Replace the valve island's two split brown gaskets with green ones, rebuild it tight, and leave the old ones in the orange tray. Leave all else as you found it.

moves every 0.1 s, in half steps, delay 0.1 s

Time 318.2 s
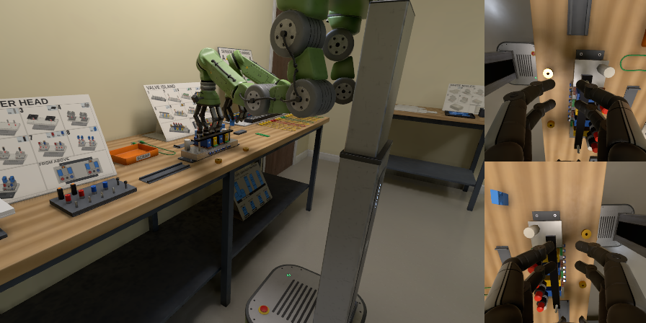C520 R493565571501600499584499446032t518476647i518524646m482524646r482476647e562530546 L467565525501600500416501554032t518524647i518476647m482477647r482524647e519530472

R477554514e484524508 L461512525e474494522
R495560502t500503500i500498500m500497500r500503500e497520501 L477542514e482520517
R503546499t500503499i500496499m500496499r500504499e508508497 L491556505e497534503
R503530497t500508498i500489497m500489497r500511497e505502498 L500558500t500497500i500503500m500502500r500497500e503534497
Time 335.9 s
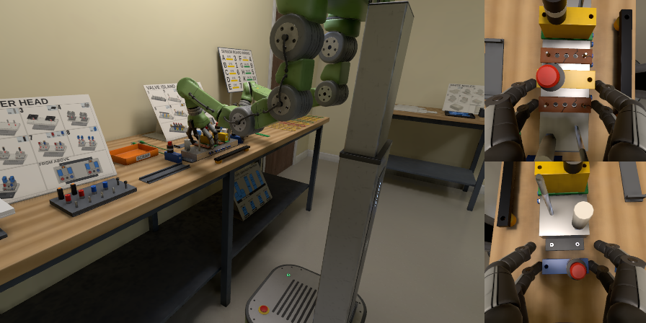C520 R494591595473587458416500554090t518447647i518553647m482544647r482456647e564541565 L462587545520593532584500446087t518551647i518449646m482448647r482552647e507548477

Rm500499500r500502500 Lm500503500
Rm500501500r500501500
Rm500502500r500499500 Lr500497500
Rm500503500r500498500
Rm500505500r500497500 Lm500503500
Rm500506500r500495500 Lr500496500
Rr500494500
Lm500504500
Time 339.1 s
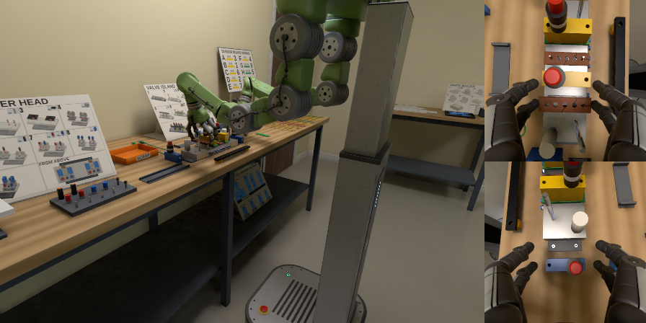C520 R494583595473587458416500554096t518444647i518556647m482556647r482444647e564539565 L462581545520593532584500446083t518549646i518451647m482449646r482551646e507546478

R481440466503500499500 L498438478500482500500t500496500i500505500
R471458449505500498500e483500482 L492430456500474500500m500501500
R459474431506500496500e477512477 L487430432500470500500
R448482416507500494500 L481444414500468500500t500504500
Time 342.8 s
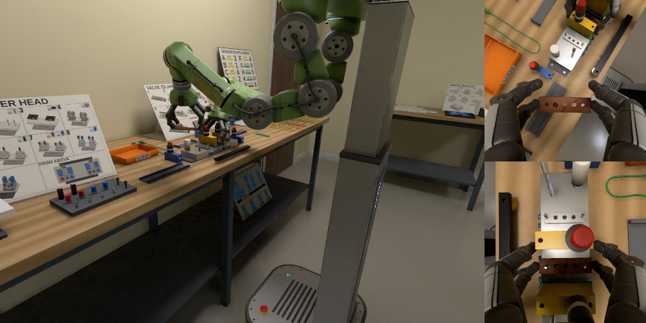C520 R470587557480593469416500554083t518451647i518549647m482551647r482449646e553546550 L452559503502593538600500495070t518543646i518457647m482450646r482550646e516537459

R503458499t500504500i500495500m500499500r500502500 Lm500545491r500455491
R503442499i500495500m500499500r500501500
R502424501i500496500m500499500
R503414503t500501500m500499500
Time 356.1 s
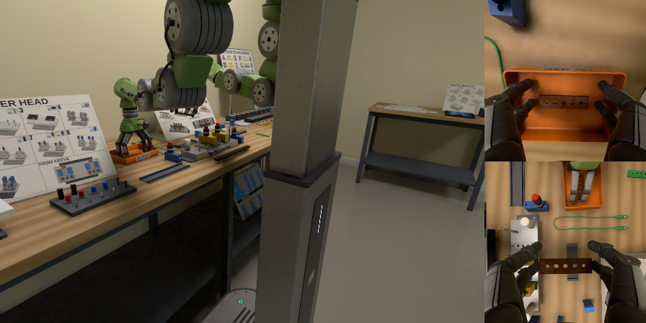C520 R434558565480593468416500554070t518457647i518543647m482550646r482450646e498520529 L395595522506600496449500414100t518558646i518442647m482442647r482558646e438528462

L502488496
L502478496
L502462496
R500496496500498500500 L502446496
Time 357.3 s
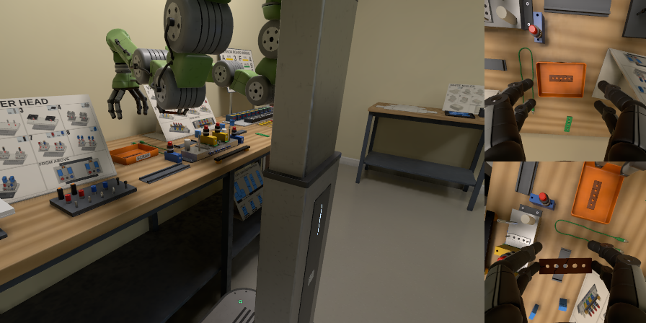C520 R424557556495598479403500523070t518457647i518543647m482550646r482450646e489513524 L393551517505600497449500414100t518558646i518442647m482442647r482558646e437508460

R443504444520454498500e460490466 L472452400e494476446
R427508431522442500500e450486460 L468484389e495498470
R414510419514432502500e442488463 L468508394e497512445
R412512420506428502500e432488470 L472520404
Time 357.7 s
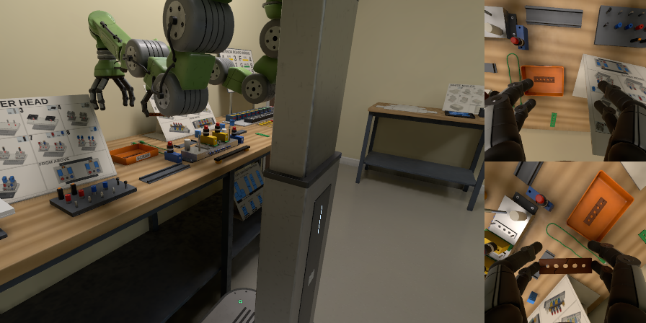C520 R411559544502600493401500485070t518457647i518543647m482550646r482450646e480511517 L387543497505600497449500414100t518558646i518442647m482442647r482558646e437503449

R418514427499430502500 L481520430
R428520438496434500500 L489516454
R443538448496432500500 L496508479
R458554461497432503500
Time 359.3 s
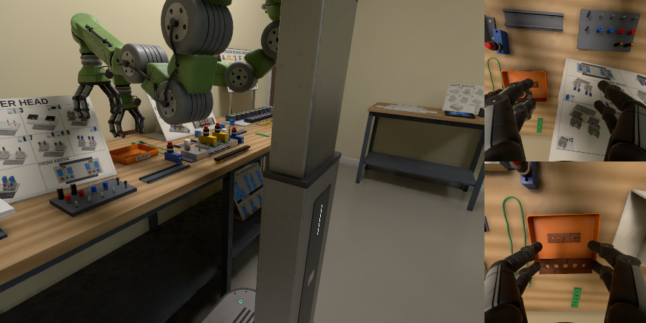C520 R389574525506600496449500414070t518457647i518543647m482550646r482450646e460511509 L383547483506600496449500414100t518558646i518442647m482442647r482558646e438506439

hold
hold
R504516500
R504536502500498500500
R503558503
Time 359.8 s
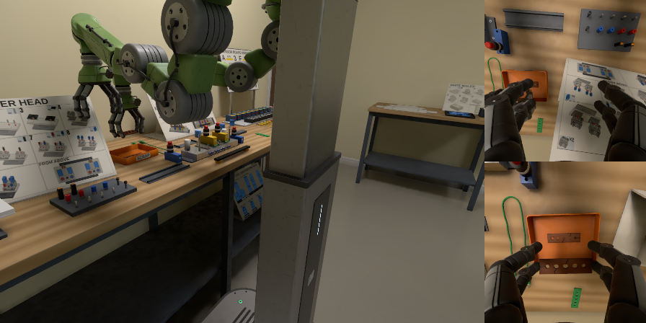C520 R389574525506600496449500414070t518457647i518543647m482550646r482450646e460512509 L383547483506600496449500414100t518558646i518442647m482442647r482558646e438506440

R503570503501498503500
R504566502501498503500
R504554502
R502536501
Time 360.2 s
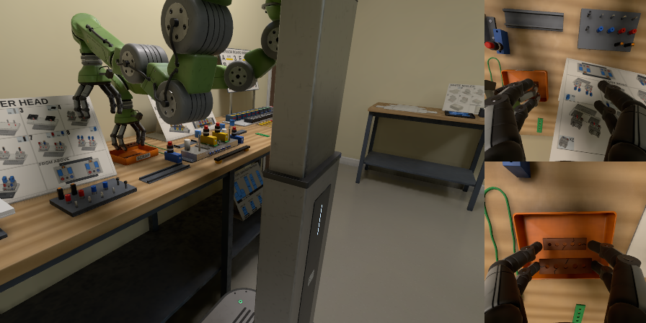C520 R389588525507600496450500413070t518457647i518543647m482550646r482450646e460518509 L383547483506600496449500414100t518558646i518442647m482442647r482558646e438506440

R504522500t500495500i500505500m500459493r500541493
R503508499t500489500i500511500m500463496r500537496
R504502500t500486500i500514500m500468498r500532498
Rm500470499r500530499
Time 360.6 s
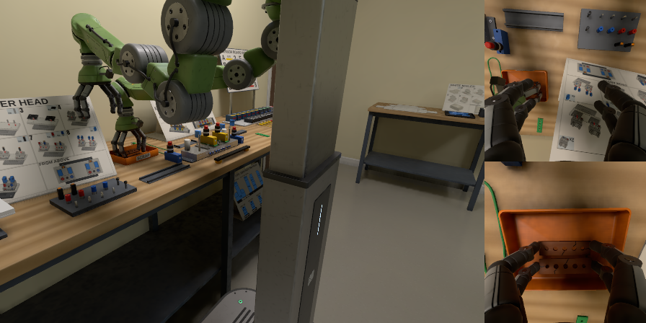C520 R389595526506600497450500413075t518454647i518545647m482550646r482450646e459519509 L383547483506600496449500414100t518558646i518442647m482442647r482558646e438506440

Rm500471499r500529499
Rm500473499r500527499
Rm500474499r500526499
Rm500476499r500524499
Rm500477499r500523499
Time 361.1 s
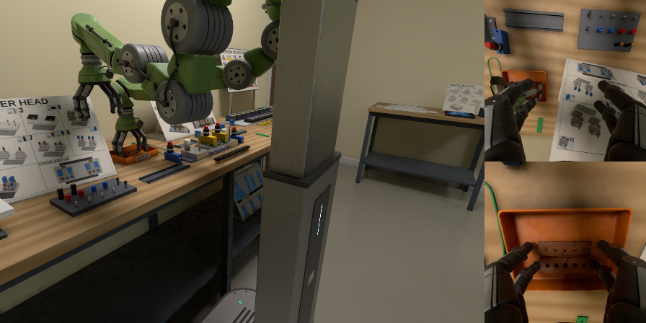C520 R389595526506600497450500413099t518442647i518557647m482551648r482449648e459520509 L383547483506600496449500414100t518558646i518442647m482442647r482558646e438506440

Rm500479499r500521499
Rm500480500r500520500
Rm500482500r500518500
Rm500483500r500517500
Rm500485500r500515500
Rm500486500r500514500
Rm500488500r500512500
Rm500489500r500511500
Rm500490500r500510500
Rm500492500r500508500
Rm500493499r500507499
Rm500494499r500506499
Rm500496500r500504500
Rm500497500r500503500
Rm500498500r500502500
Rm500499500r500501500
Rm500501500r500499500
Rm500502500r500498500
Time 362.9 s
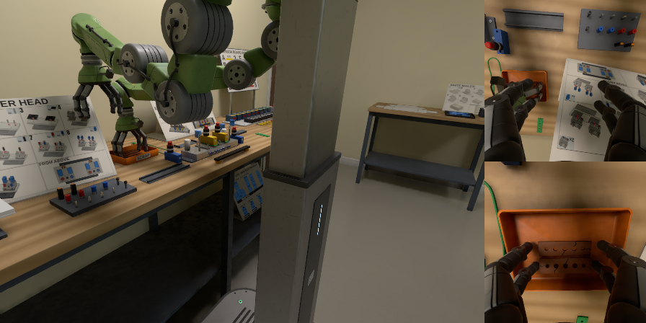C520 R389595526506600497450500413099t518442647i518557647m482552647r482448647e459520509 L383547483506600496449500414100t518558646i518442647m482442647r482558646e438506440

Rm500502500r500498500
Rm500504500r500496500
Rm500504500r500496500
Rm500504500
Rr500498500
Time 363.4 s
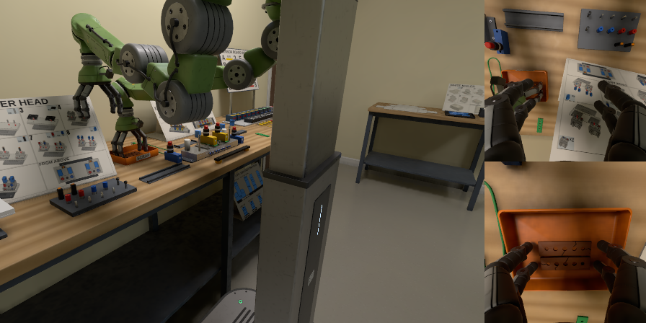C520 R389595526506600497450500413099t518442647i518557647m482555647r482445647e459520509 L383547483506600496449500414100t518558646i518442647m482442647r482558646e438506440

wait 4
R505498498
R507498499
hold
hold
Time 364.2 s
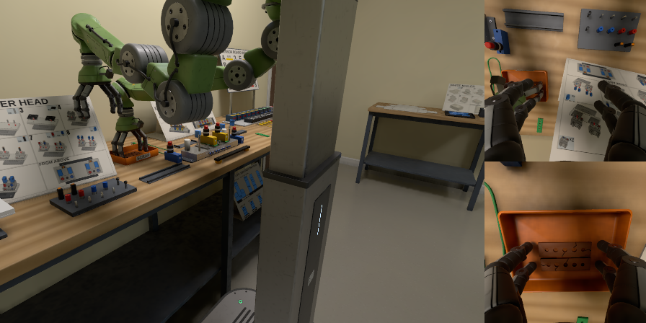C520 R389595525506600497450500413100t518442647i518557647m482558647r482442647e460520509 L383547483506600496449500414100t518558646i518442647m482442647r482558646e438506440

hold
R504488500
R505476498
R503464497
R503454499498502499500
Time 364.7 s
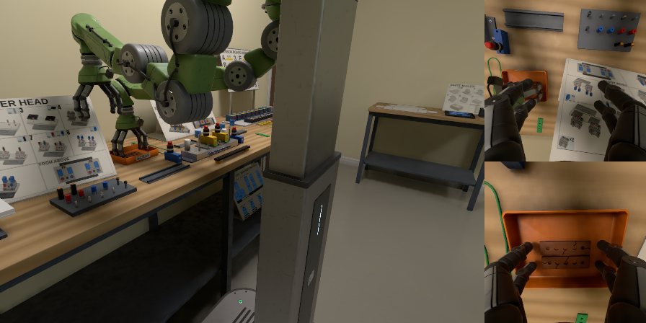C520 R389593526506600497450500413100t518442647i518557647m482558647r482442647e460520509 L383547483506600496449500414100t518558646i518442647m482442647r482558646e438506440

R504440500497512497500
R504430500498522495500
R504414502496530494500
R506402502494536493500
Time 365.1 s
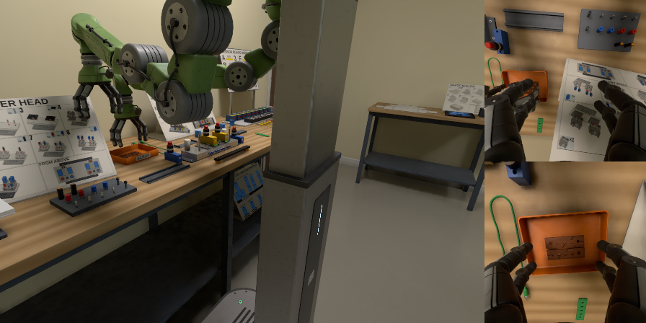C520 R389581525507600495443500418100t518442647i518557647m482558647r482442647e460515510 L383547483506600496449500414100t518558646i518442647m482442647r482558646e438506440

R515406511494540493500
R530424521496540494500
R548454535499538497500
R566480549504536502500
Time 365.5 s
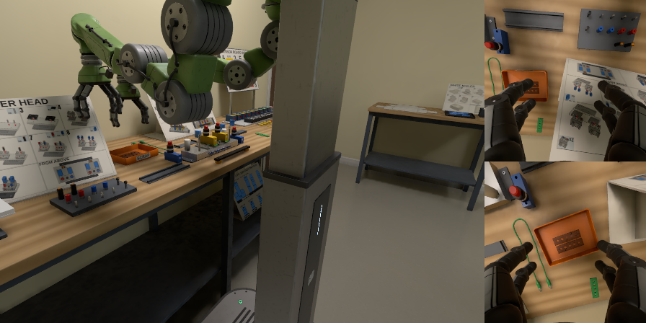C520 R391562528508599489422500437100t518442647i518557647m482558647r482442647e461507512 L383547483506600497449500414100t518558646i518442647m482442647r482558646e438506440

R582496562506538502500
R593502573507542503500
R600506578508546501500
R602506579509546499500
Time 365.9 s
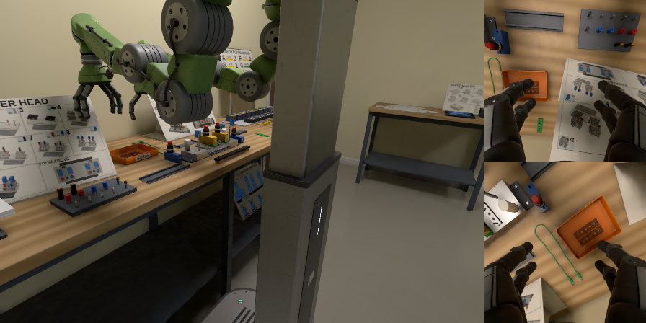C520 R404560538503600491409499458100t518442647i518558647m482558647r482442647e475515516 L383547483506600496449500414100t518558646i518442647m482442647r482558646e438506440

R602506579509546499500e565520516
R599506580505546498500
R601506581494546498500
R602506583483546499500
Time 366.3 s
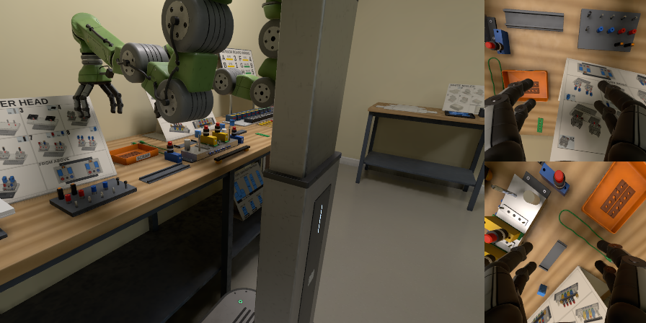C520 R428561557499600496400498495100t518442647i518558647m482558647r482442647e491520519 L383547483506600496449500414100t518558646i518442647m482442647r482558646e438506440

R601506585473546502500
R600506582468546504500
R603506581466546508500
R601504581469544511500
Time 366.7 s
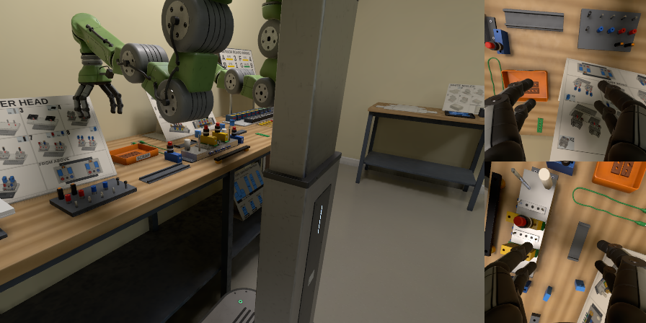C520 R449562575493598480404499530100t518442647i518558647m482558647r482442647e501520530 L383547483506600496449500414100t518558646i518442647m482442647r482558646e438506440

R597502575472542515500
R587502566476540516500
R566502549482530512500
R545502532490520509500
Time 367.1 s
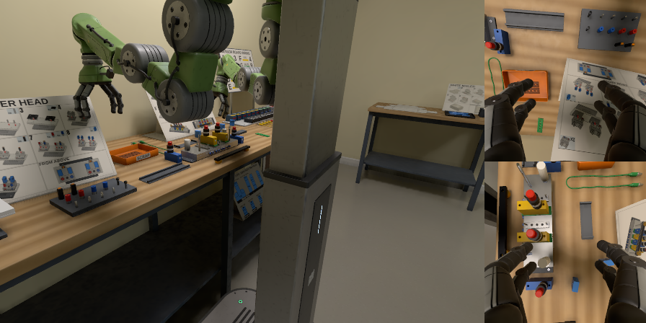C520 R468563591474589464419500558100t518442647i518558647m482558647r482442647e512519542 L384547484506600496449500414100t518558646i518442647m482442647r482558646e438506440

R521498513
R506498500500502500500 L500500496
hold
R500498496
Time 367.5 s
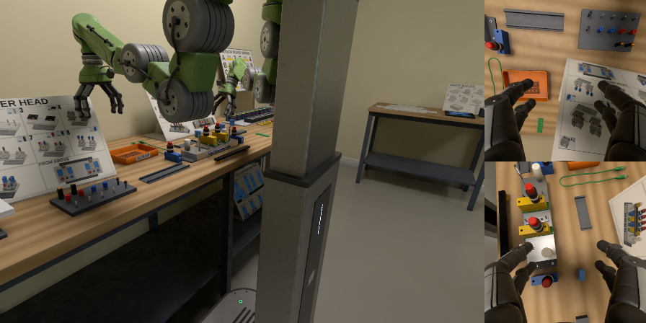C520 R474564596467586462424500565100t518442647i518558647m482558647r482442647e516519546 L384547484506600496449500414100t518558646i518442647m482442647r482558646e438506440

hold
hold
R499498497
R498498495
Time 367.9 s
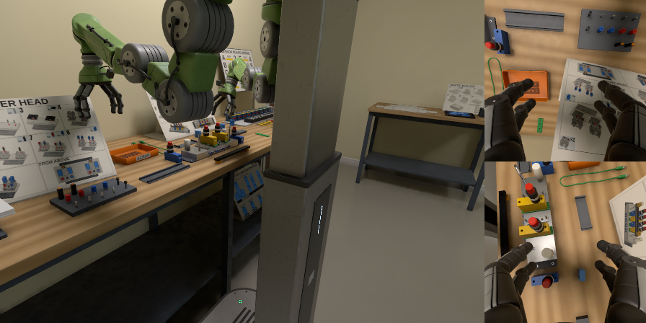C520 R474564596467586462424500565100t518442647i518558647m482558647r482442647e516518546 L384547484506600496449500414100t518558646i518442647m482442647r482558646e438506440

R498498495
hold
hold
hold
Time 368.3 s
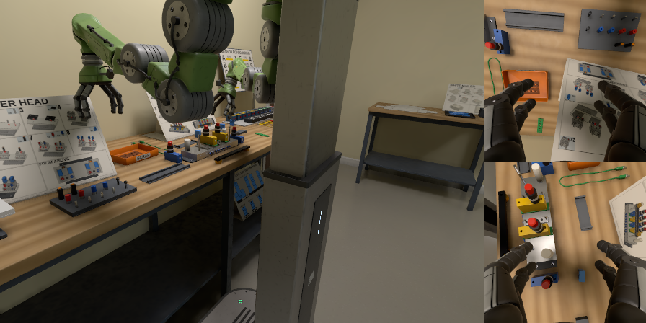C520 R474564596467587462424500565100t518442647i518558647m482558647r482442647e516519546 L383547484506600496449500414100t518558646i518442647m482442647r482558646e438506440

B499500497
B498500487
B496499472
B493499457
B490498446
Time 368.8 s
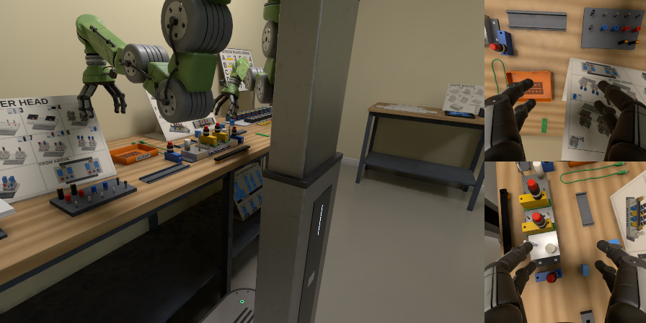C520 R480564597466587463427500568100t518442647i518558647m482558647r482442647e521519546 L386547489506600496446500416100t518558646i518442647m482442647r482558646e439506443

B489498437
B488498431
B488498426
B488498427
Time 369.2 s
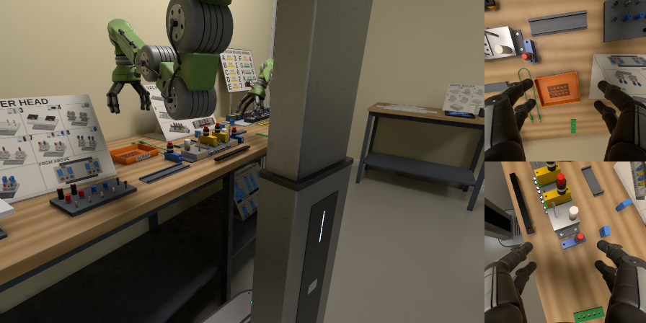C520 R515564600460586470440500580100t518442647i518558647m482558647r482442647e545519542 L402547511505600495431500427100t518558646i518442647m482442647r482558646e445506455

B488498431
B489498438
B491499447
B493499459
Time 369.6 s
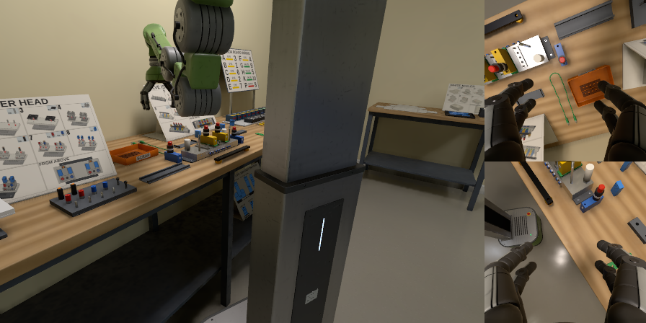C520 R552564596454586479458500591100t518442647i518558647m482558647r482442647e570519533 L423547531504600494418500443100t518558646i518442647m482442647r482558646e455506469

B496499474
B498499488
B500500491
B501501481
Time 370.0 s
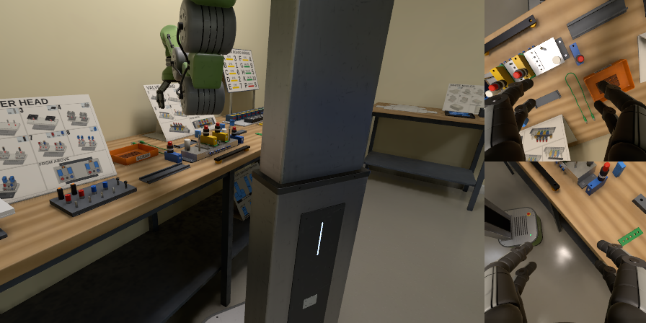C520 R568564592453586483466500594100t518442647i518558647m482558647r482442647e580519528 L434547539503600494413500450100t518558646i518442647m482442647r482558646e460506474

B501502466
B501502453
B501501442
B501501433
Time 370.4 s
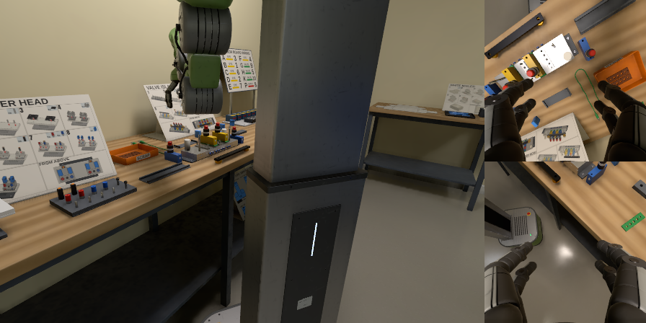C520 R581564588452587487475500597100t518442647i518558647m482558647r482442647e587519523 L443547547503600494409500458100t518558646i518442647m482442647r482558646e463506480

B501502428
B501502427
B502502427
B502502432
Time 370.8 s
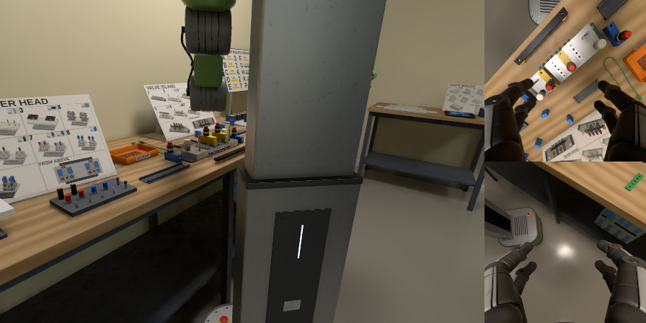C520 R608564577450586496493500600100t518442647i518558647m482558647r482442647e604519509 L465547562501600493403500476100t518558646i518442647m482442647r482558646e474506493

B501502440
B500502451
B501501463
B501500478
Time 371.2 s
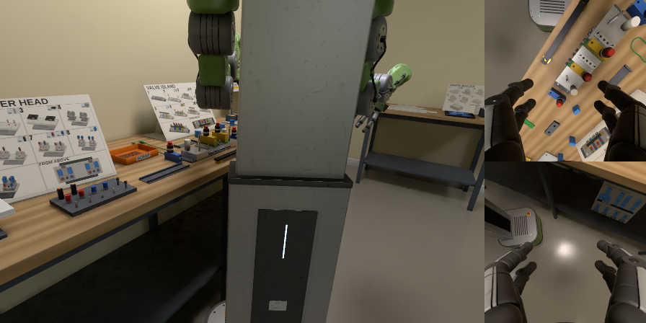C520 R636564558450586507514500599100t518442647i518558647m482558647r482442647e616519495 L492547573500600493400500496100t518558646i518442647m482442647r482558646e485506503

B500500490
B500503490
B501506478
B503509462
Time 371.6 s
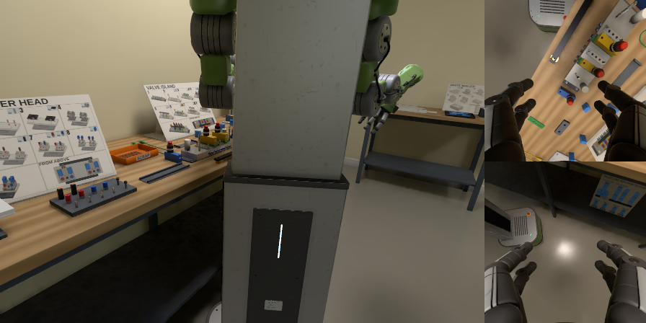C520 R641564553451586509518500598100t518442647i518558647m482558647r482442647e619519491 L498547575500600493400500501100t518558646i518442647m482442647r482558646e488506505

B503511450
B504514440
B505515432
B505516427
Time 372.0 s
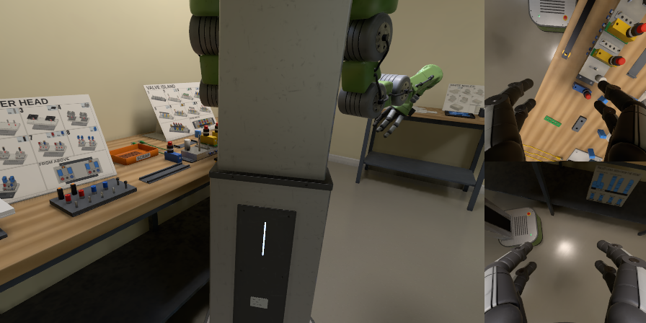C520 R652564537453587516532500595100t518442647i518558647m482558647r482442647e621519479 L514547579499600493401500515100t518558646i518442647m482442647r482558646e494506512

B505517426
B505517428
B504515434
B503512443
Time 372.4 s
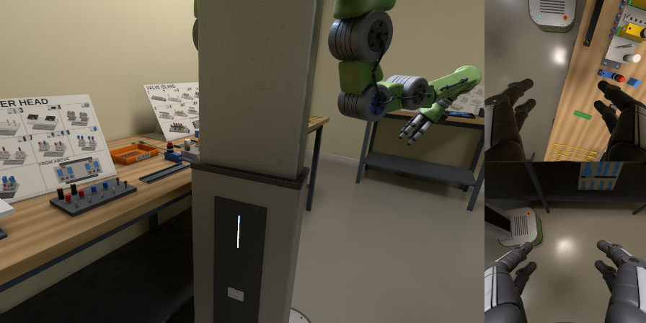C520 R665564511457586526552500585100t518442647i518558647m482558647r482442647e622519461 L540547582497600494407500537100t518558646i518442647m482442647r482558646e505506521

B503510454
B502508466
R498498499 B501505481
hold
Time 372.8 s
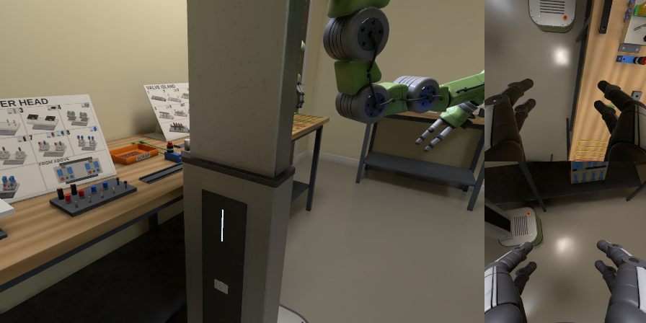C520 R670564492461586532564500577100t518442647i518558647m482558647r482442647e621519449 L556547580496600494413500549100t518558646i518442647m482442647r482558646e513506525

hold
hold
hold
L483508510500498500500
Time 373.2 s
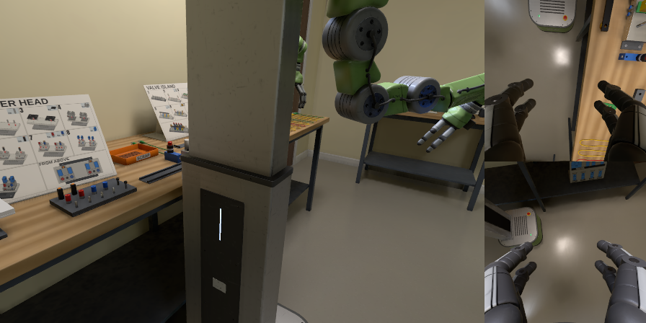C520 R670564491462587532565500576100t518442647i518558647m482558647r482442647e621519448 L558547580496600494414500550100t518558646i518442647m482442647r482558646e514506525

L464520524501496498500
L438532539501496498500
L419538549502496501500
L403540551500496500500
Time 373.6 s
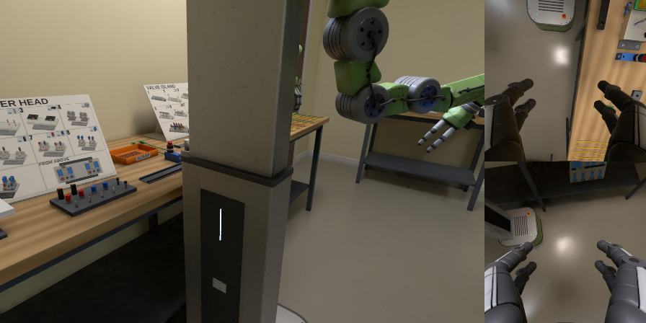C520 R671564491462586532565500576100t518442647i518558647m482558647r482442647e621519448 L551551585497600494413500549100t518558646i518442647m482442647r482558646e511509527

L396536548497496501500
L390532541497500503500
L387526533496502505500
L383522527493504506500
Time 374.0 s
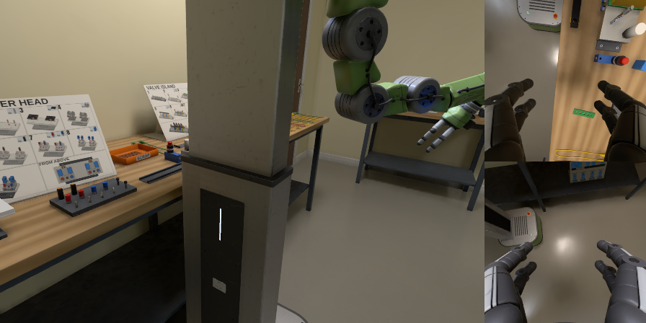C520 R670564491462587532565500576100t518442647i518558647m482558647r482442647e621519448 L530559595497600492412501547100t518558646i518442647m482442647r482558646e502514531

L381516522491504505500
L380512518491506507500
L380510513491508507500e463496521
L380508509491510507500e461500521
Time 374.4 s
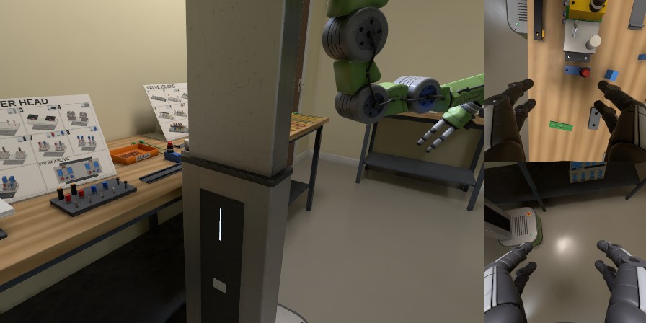C520 R670564491462587532565500576100t518442647i518558647m482558647r482442647e621519448 L504563600493599486413501550100t518558646i518442647m482442647r482558646e493513534

L378508502490510509500e463502517
L379504495490510509500e461500510
L380506487492510508500e462506504
L382504477493512506500e462506493
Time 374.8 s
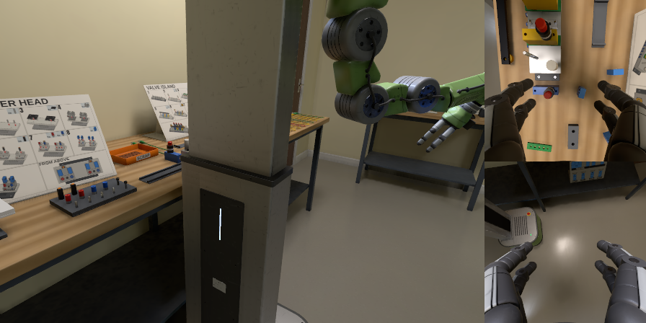C520 R670564491462587532565500576100t518442647i518558647m482558647r482442647e621519448 L478565601487597479417501556100t518558646i518442647m482442647r482558646e484513537

L384502467493512506500e463510485
L388500458496512505500e465512475
L392498447498514506500e467516465
Re502498501 L395494439498514504500e472518458
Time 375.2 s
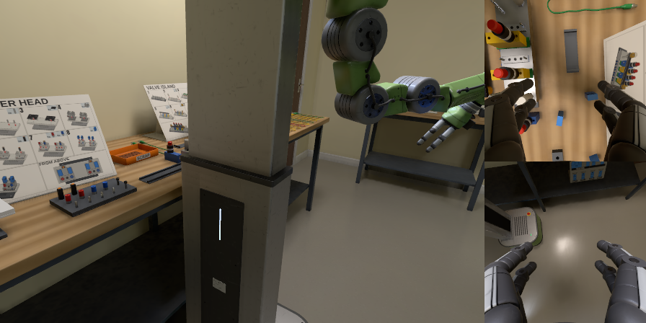C520 R670564491462587532565500576100t518442647i518558647m482558647r482442647e621519448 L453566595482596477422501563100t518558646i518442647m482442647r482558646e476515533

Re502496501 L399494436497514503500e473518461
L399492435497514503500
L399490435498512504500
L397490434498512504500
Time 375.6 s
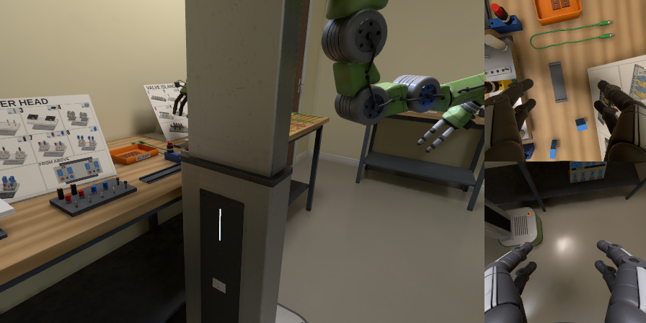C520 R670564491462587532565500576100t518442647i518558647m482558647r482442647e621518448 L431565581478595477429501571100t518558646i518442647m482442647r482558646e470518524

L399492435496512505500
L398492438496510505500
L395492446496504505500
L391494450495500507500
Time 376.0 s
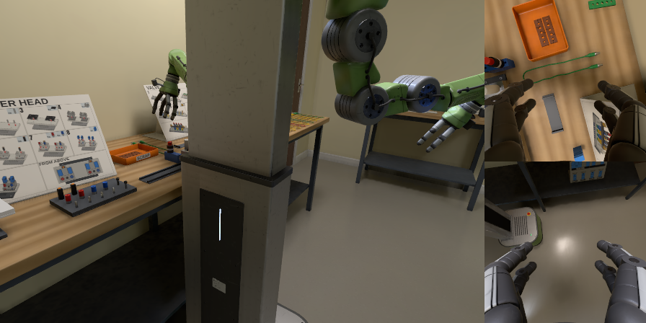C520 R670564491462587532565500576100t518442647i518558647m482558647r482442647e621518448 L409563568474594478436500577100t518558646i518442647m482442647r482558646e464519517

L388494456495496507500
L387494460495492507500
L385492463495492507500
L385492465496490509500
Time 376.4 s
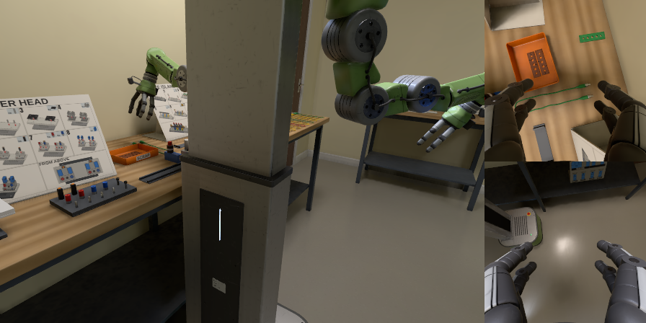C520 R670564491462587532565500576100t518442647i518558647m482558647r482442647e621518448 L388562559472593474434501575100t518558646i518442647m482442647r482558646e453519518

L386494468496488509500
L385494470496488509500
L385492470494488508500
L391492470494488508500
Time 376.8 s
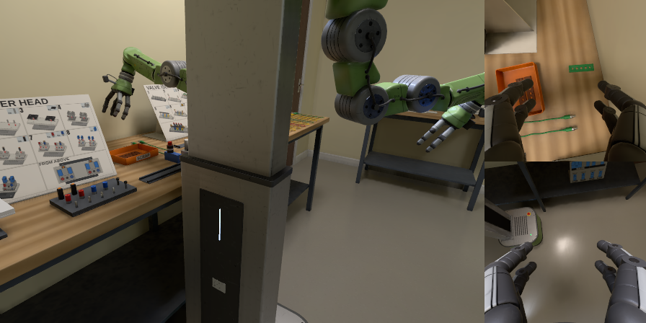C520 R670564491462587532565500576100t518442647i518558647m482558647r482442647e621518448 L360561550471590467427502569100t518558646i518442647m482442647r482558646e437515522

L402494475497490507500
L425498482499492508500
L453500489
L478500495500498504500
